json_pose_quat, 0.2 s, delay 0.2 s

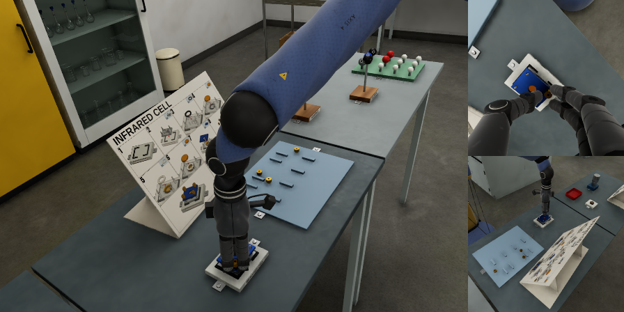R 807 287 62, 6 0 -100, -55 84 -3, 12, tips 0 -18 177, 15 16 178, -15 17 178. Camera 491 718 684, 46 -69 -57, -86 -49 -10
{"arm": {"position": [0.807, 0.287, 0.062], "rotation": [0.031, -0.287, 0.957, -0.008], "gripper": 0.012, "thumb": [0.000, -0.018, 0.177], "index": [0.015, 0.016, 0.178], "middle": [-0.015, 0.017, 0.178]}}

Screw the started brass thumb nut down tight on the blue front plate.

{"arm": {"position": [0.809, 0.290, 0.062], "rotation": [0.022, -0.677, 0.735, -0.018], "index": [0.015, 0.017, 0.178]}}
